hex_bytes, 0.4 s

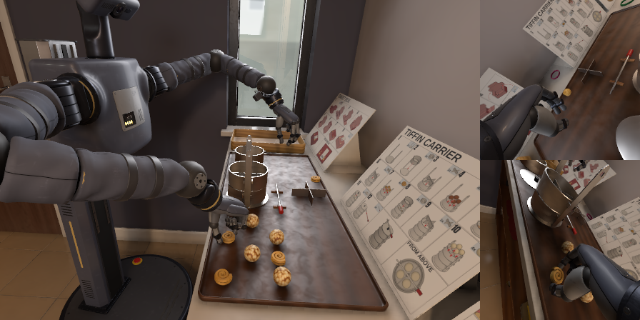R -19 431 533, 5 100 -3, 74 -2 67, 21, tips 15 22 125, 15 71 126, 6 44 69, -10 40 61, -21 40 56. L 184 316 947, 0 100 0, -85 0 53, 15, tips 15 -32 125, 24 -62 126, 6 -62 125, -10 -40 66, -21 -39 60. Base. Camera 454, 1 39 92, 100 -3 0

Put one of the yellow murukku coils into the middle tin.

82082C64F800800800F0B8008008008008008008018017E97F58147E17F98117EB800800800800800800D6D800800800800800800800800800800800800800800800800800800
